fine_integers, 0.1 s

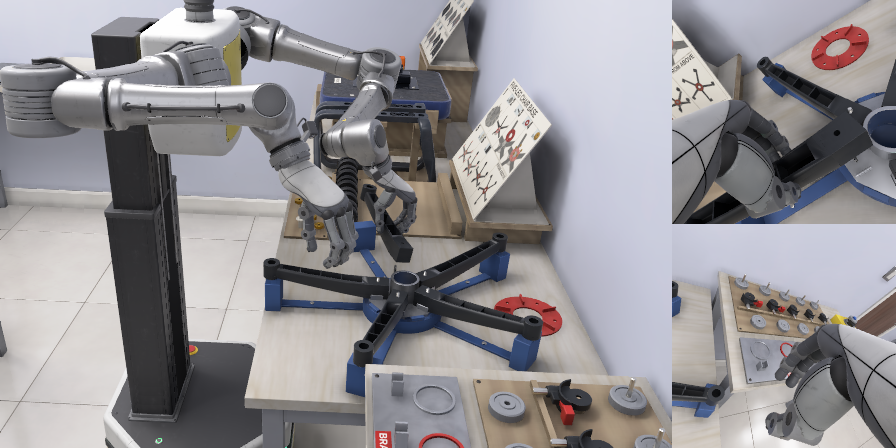R 362 -580 1093, 0 0 -100, 77 -64 0, 39, tips 14 23 134, 25 78 135, 7 79 136, -11 79 131. L 500 -158 916, -18 -2 -98, -94 -30 18, 28, tips 15 -29 134, 24 -73 135, 6 -73 135, -12 -73 131. Base. Camera 380 -1512 1620, 0 89 -46, 100 2 4
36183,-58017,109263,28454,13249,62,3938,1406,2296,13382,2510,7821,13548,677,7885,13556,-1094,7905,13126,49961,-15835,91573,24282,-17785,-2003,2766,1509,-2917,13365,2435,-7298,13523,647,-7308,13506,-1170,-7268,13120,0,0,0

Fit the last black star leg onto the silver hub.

36174,-58018,109267,28450,13246,59,3946,1408,2255,13377,2513,7851,13547,673,7826,13553,-1092,7908,13123,49902,-15855,91375,24291,-17791,-2025,1292,1609,-6617,11765,2243,-5094,12701,559,-6133,13057,-1153,-6776,13012,5,1,0
